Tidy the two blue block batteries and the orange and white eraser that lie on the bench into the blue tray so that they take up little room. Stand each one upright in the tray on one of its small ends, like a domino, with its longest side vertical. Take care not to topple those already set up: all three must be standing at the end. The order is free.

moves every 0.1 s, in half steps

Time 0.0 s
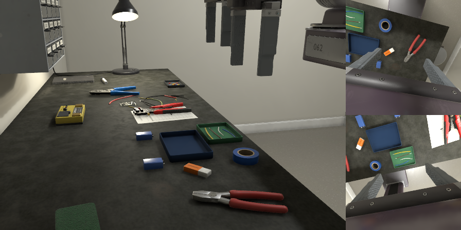C518 R526518468500600500480500598110e579414469 L532523398500600500520500402110e585422386

R503498499 L503498499500500500460
L497500501504498504460
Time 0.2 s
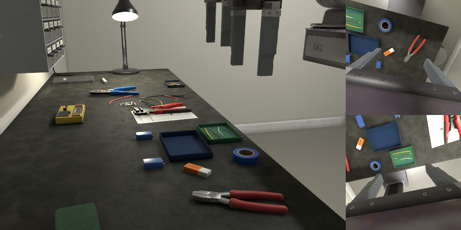C518 R526518468500600500480500598110e579414469 L532523398500600500520500402099e585422386

L491500504509496509460
L479506510515496514470
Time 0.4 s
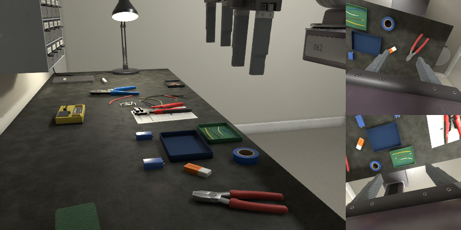C518 R526518468500600500480500598110e579414469 L530524399496600504522505403057e586421385

L467516517521494520500
L452532523523492525500
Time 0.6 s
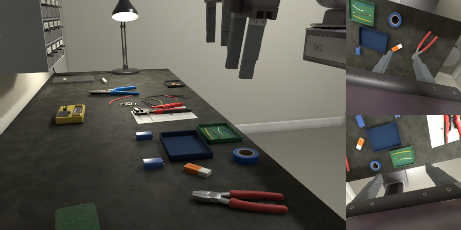C518 R526518468500600500480500598110e579414469 L526526401488598512523515404054e585421384

L441548528519492530500
L435562530511494530500
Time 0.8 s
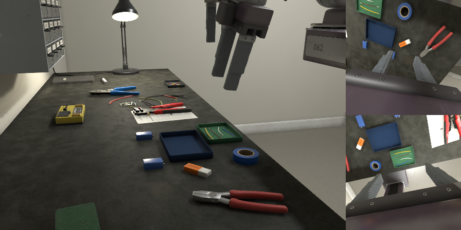C518 R526518468500600500480500598110e579414469 L519532404477596518524523406054e582423384

L435570532505496530500
L435572532497496528500
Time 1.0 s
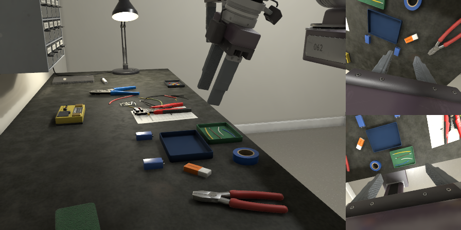C518 R526518468500600500480500598110e579414469 L512540407468593518523526406054e577428386

L437574531491496527500
L439574532487498529500
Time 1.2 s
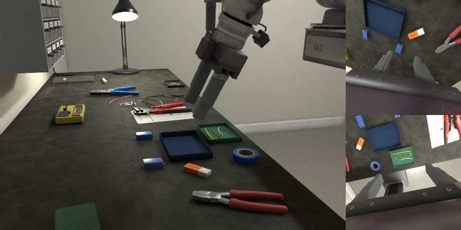C518 R526518468500600500480500598110e579414469 L505549410459590514522525406054e571434390

L443572529483500529500
L445566528477500529500
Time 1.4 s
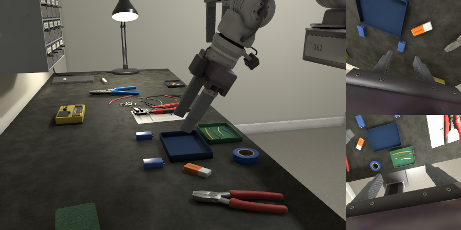C518 R526518468500600500480500598110e579414469 L499556413450586508519520404054e567442395

L450558524475498528500
L456550520473498527500
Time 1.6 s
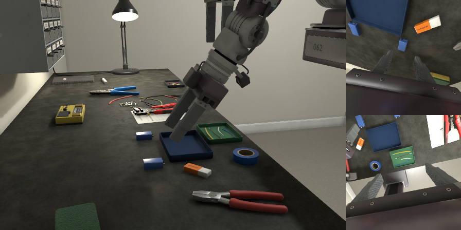C518 R526518468500600500480500598110e580414469 L495561415444583501519514403054e564450402

L462542517473496527500
L473532513478496522500
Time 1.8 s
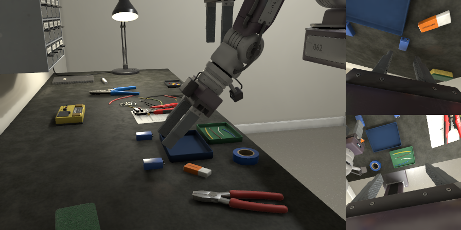C518 R526518468500600500480500598110e580414469 L490567417435576491520505402054e563459407

L484520510485498517500
L491508504490498511500
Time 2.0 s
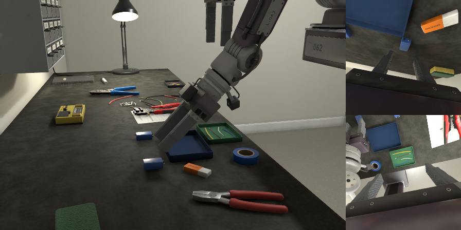C518 R526518468500600500480500598110e579414469 L488569418432572486520501402054e563464411

L497502501
hold
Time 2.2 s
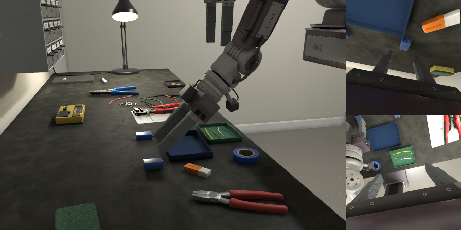C518 R526518468500600500480500598110e579414469 L487569418431571485521500402054e563466412

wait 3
L503498499
L505496498
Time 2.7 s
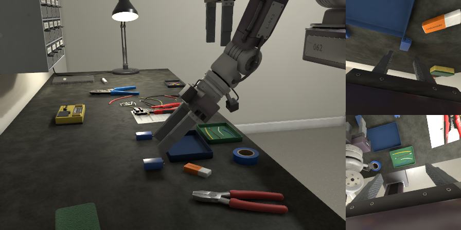C518 R526518468500600500480500598110e579414469 L488569418431571485521500402054e563466412

hold
hold
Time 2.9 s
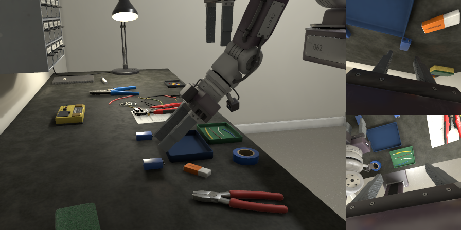C518 R526518468500600500480500598110e579414469 L488569418431571485521500402054e563466412

hold
L493518496500502500500
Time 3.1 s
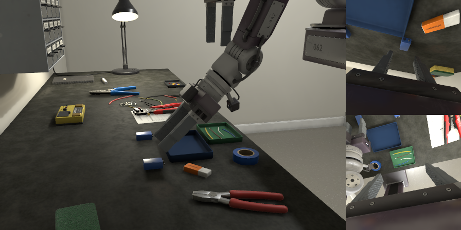C518 R526518468500600500480500598110e579414469 L488569418431571485520500402054e563466412

L487536495
L485542495
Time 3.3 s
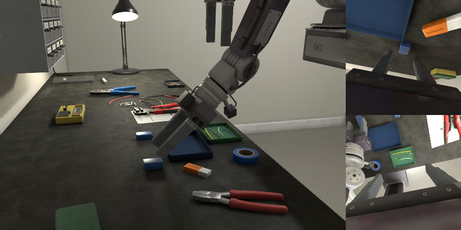C518 R526518468500600500480500598110e579414469 L486574418431571486520500402054e562470412

L487536495
L489528495502502501500
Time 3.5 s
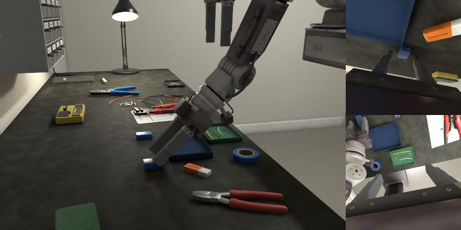C518 R526518468500600500480500598110e579414469 L484578417431571486520500402054e561474411

L493520496
L498512499
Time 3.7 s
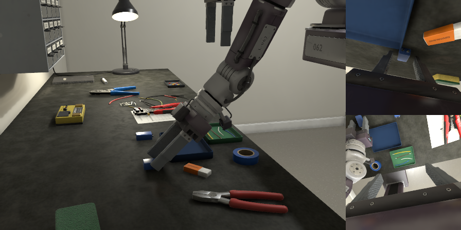C518 R526518468500600500480500598110e579414469 L483580417431571487519500402054e560477411

L500504500
hold
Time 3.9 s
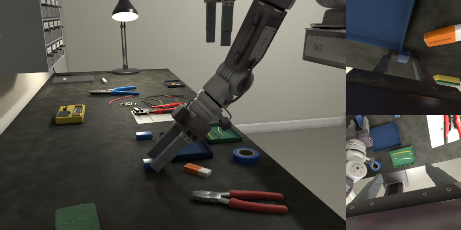C518 R526518468500600500480500598110e579414469 L483581417431571487519500402054e560478411

hold
L501498498500500500460
L501498498500500500460
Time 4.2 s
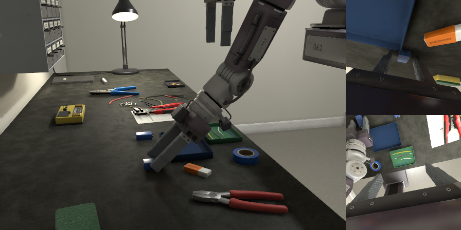C518 R526518468500600500480500598110e579414469 L483581417431571487519500402054e560478411

L503498499500500500460
L503498499
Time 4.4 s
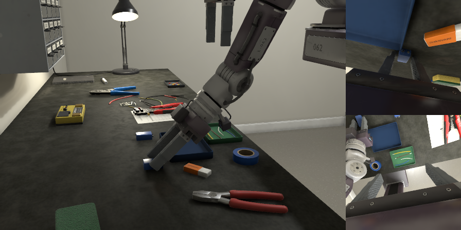C518 R526518468500600500480500598110e579414469 L483581417431571487519500402026e560478411

L503498499499500502474
hold
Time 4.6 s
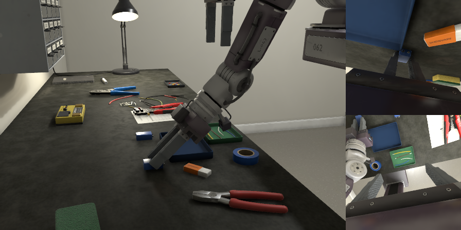C518 R526518468500600500480500598110e579414469 L483581417430571486519500402025e560478411

hold
hold
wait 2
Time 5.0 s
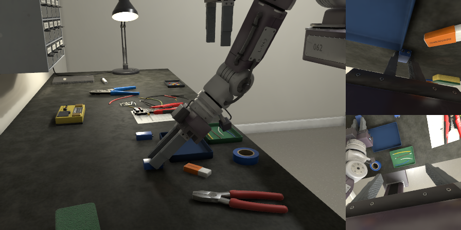C518 R526518468500600500480500598110e579414469 L483581417430570486519500402025e560478411

L503476499504498500500
L503454499510494498500
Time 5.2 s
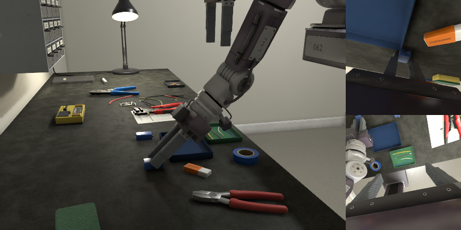C518 R526518468500600500480500598110e579414469 L483579417430571487519501402025e560476411

L504448500519488494500
L508456502527484491500
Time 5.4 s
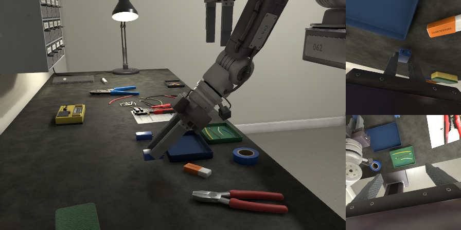C518 R526518468500600500480500598110e579414469 L483574417432573489523507403025e561470409

L509464505531482491500
L510468507533482492500
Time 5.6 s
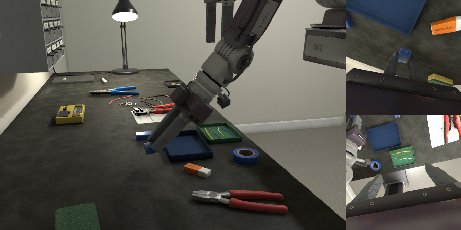C518 R526518468500600500480500598110e579414469 L484570418435576493530517406025e561465407

L512472508532480489500
L512474508532480489500
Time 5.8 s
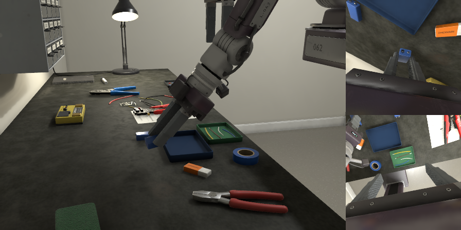C518 R526518468500600500480500598110e579414469 L485567419439579498538527411025e561461405

L514478512532482489500
L517480511530482489500
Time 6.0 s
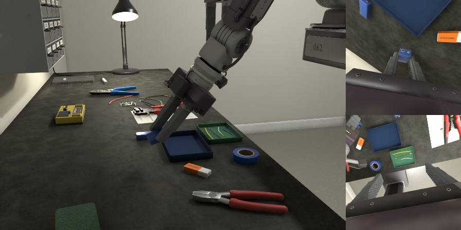C518 R526518468500600500480500598110e579414469 L486564420442581503545535418025e561458404

L516482513531480487500
L517482515531480487500
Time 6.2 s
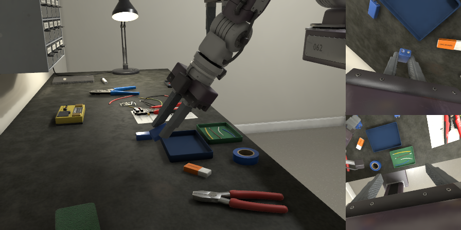C518 R526518468500600500480500598110e579414469 L488563422445583508553542426025e562455402

L518486514530482484500
L520488514530482484500
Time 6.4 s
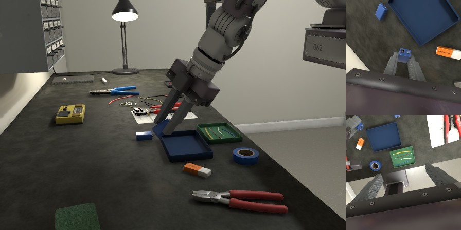C518 R526518468500600500480500598110e579414469 L490561423449585514560547435025e562453400

L520492517530482484500
L520494519529482483500
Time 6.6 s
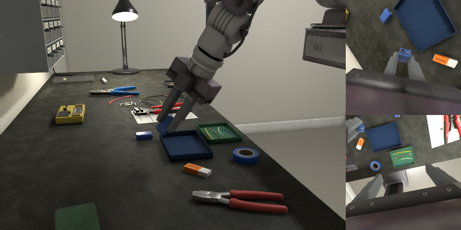C518 R526518468500600500480500598110e579414469 L492560425453586520567550445025e562452399

L520496519529482483500
L519496516530482481500
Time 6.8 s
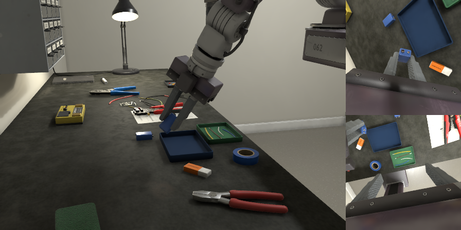C518 R526518468500600500480500598110e579414469 L493560428457586526574550455025e562452397

L519498516528482480500
L520502519526482480500
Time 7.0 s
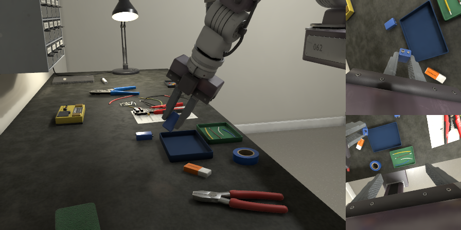C518 R526518468500600500480500598110e579414469 L495560430461586532580549466025e561452396

L520504519527482478500
L520504519527482478500
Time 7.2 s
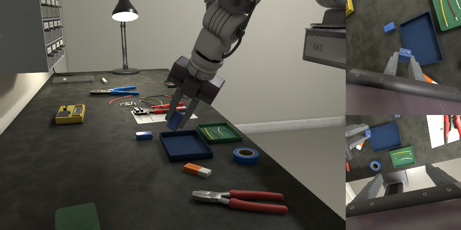C518 R526518468500600500480500598110e579414469 L497561432466586538586545476025e560453395

L518508518527482478500
L517510520527482478500
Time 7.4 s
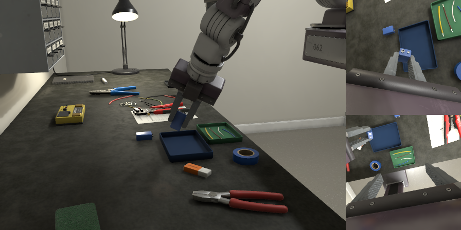C518 R526518468500600500480500598110e579414469 L499562434471585544591539487025e559455394

L515510519525482477500
L516512517525482477500
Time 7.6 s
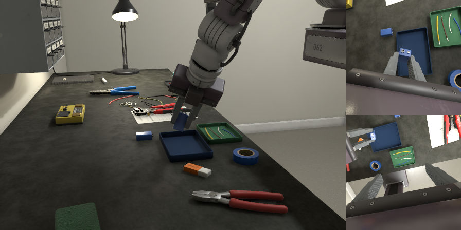C518 R526518468500600500480500598110e579414469 L500563436475583550595531496025e558458393

L514514516525484477500
L512514515525484477500
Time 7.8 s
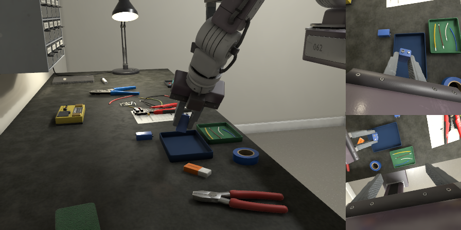C518 R526518468500600500480500598110e579414469 L502565438478580556597523505025e556461391

L511516514524484474500
L509518513523484476500
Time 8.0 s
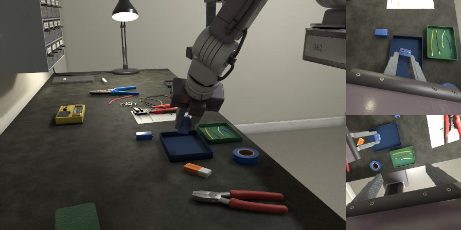C518 R526518468500600500480500598110e579414469 L503567440483576562598512513025e555466390

L508516511519488480500
L505510507513492487500
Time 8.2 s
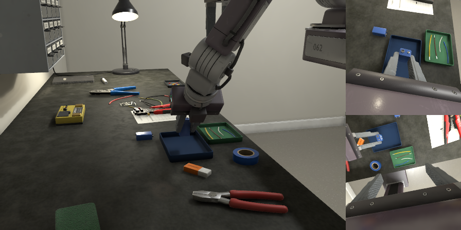C518 R526518468500600500480500598110e580414469 L503568441485574566598505517025e554470389

L505504503507496495500
L503500499503498499500
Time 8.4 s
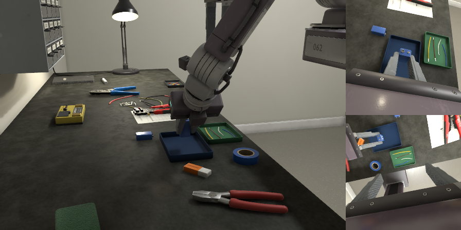C518 R526518468500600500480500598110e580414469 L504570442486571569598500520025e554472388

hold
hold
